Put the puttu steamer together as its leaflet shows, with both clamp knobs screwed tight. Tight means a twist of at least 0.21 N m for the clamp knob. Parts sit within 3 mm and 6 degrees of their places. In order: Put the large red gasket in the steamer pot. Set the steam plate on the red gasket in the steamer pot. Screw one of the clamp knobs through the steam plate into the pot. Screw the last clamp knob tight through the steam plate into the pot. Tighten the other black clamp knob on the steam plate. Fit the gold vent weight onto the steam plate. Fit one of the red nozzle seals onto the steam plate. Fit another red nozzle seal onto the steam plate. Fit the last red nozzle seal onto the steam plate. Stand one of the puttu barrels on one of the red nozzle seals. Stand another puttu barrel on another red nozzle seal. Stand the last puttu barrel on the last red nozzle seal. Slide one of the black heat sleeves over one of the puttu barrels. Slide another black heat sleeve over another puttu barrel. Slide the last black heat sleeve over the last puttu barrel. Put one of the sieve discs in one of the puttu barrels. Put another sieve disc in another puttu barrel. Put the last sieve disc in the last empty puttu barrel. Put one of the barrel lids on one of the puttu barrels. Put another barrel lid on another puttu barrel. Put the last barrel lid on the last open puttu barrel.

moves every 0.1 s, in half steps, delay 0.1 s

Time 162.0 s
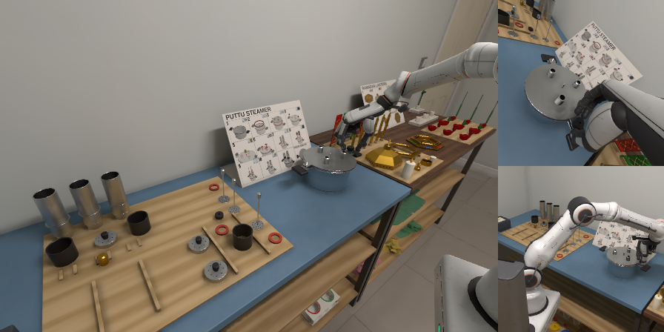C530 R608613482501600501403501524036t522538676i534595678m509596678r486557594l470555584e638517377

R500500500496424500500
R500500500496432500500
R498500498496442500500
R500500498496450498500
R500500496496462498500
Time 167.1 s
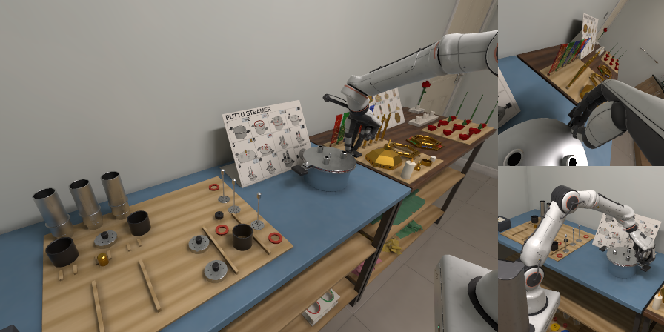C530 R607614482499600500579501561018t522547676i533585677m508587677r486561580l469559572e620510365

R498498500498586498500
R500498500498582498500
R500498500498574500500
R500496500498568500500
R500496500498562500500
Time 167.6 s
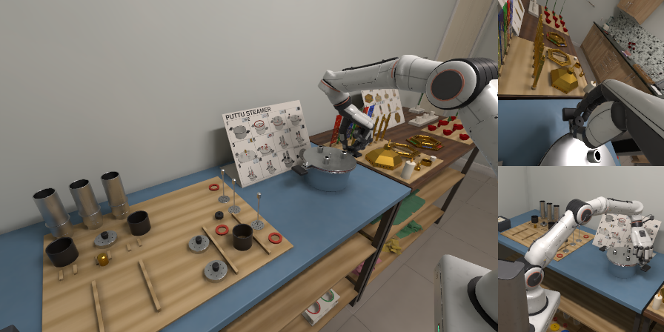C530 R607614483500600501599500489018t522547676i533585677m508587677r486561580l469559572e611529384

R500496500500552500500
R502496498500544500500
R500498498500530502500
R500498498500514502500
hold
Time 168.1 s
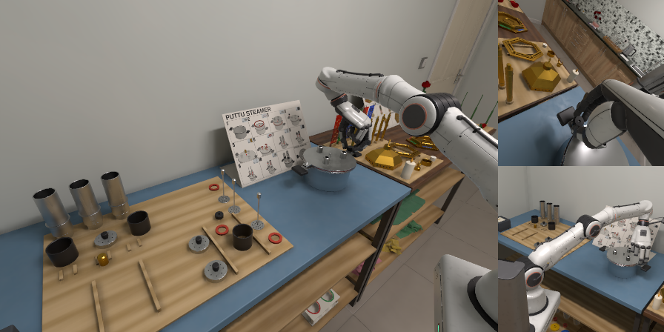C530 R607614483500600501587500451018t522547676i533585677m508587677r486561580l469559572e610550396

hold
Rt501509498i499493499m500496499r500501499
hold
Ri499493498
Rt501509498
R500498496t501507498i499495498m501497499
Rt501506498r499500500
Rm500498499
Ri499496499
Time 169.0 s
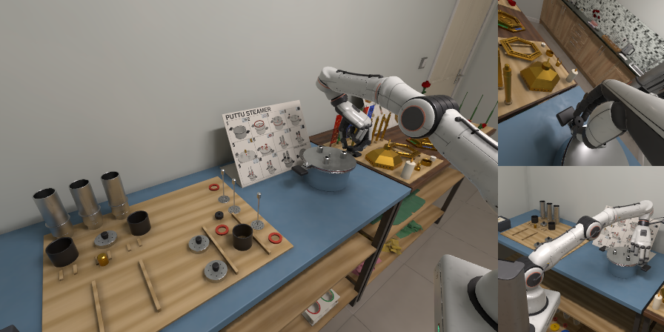C530 R607614483500600501587500451019t522546676i534585678m509587677r485561579l469559572e610551397

R500496496t501504499i499497499m500499499
Rt500501500i500499500m500499500
Rt500499500i500501500m501500500
Rt500499500i500501500m500501500
Rt500498500i500502500m500502500
Rt500498500i500502500m500503500
Rt500494500i500507500m500506500r500499502l500499502
Ri500507500r501497505l501498505
Rt499496500r500497509l502496506
Rr500499506l501498507
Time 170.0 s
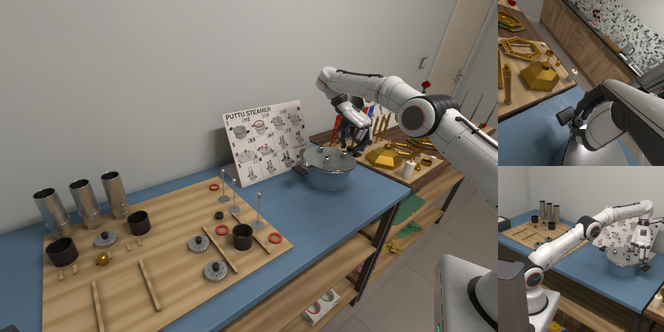C530 R607613483500600501587500451033t522539676i534593678m509593677r486560582l468558574e610551396

R502498496500496500500r500499504
R502498496500482500500r500500503l500500504
R500496494500466500500r500500503
R498494494500460500500m500501501r500500503l501500503
R498496494502452500500r500500503l501500502
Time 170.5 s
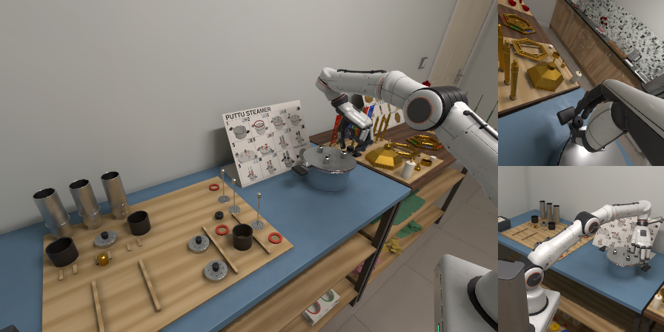C530 R607614483500600500593500463036t521538676i534595678m509594677r486558590l469556582e610543393

R500496496502440500500
R500494494502434500500r500499502
R500496494502428500500
R500496496502420500500
R502494496502416500500
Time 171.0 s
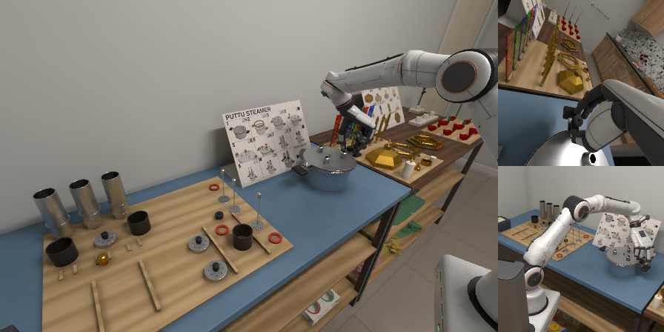C530 R607614482500600499598500520036t521538676i534595678m509595678r486557594l470556584e613522378

R502494494502414502500
R502496494502414502500
R502496494504418502500
R504496496504428502500
R502496496502434502500
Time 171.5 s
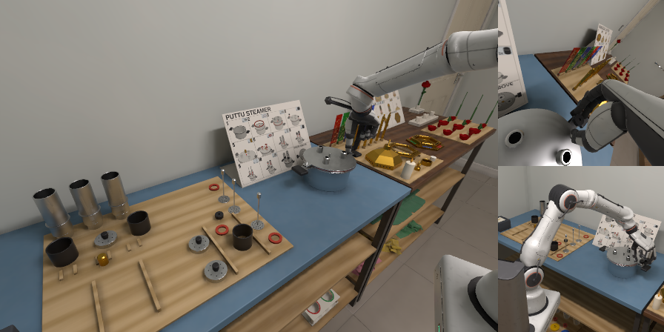C530 R607614482500600499553501585036t521538676i534595678m509595678r486557594l470556584e623507362

R502496498502442502500
R504496500502452502500
R504496500502460502500
R504496498502462502500
R504498498502464502500
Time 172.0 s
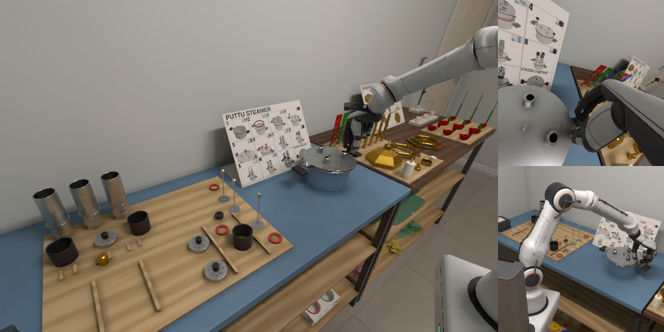C530 R607614481501600499504501600036t521538676i534595678m509595678r486557594l470556584e629504357

R504498500500466502500
R502498500500466502500
R502496498500466502500
R502498498500466502500
R502498500500462502500
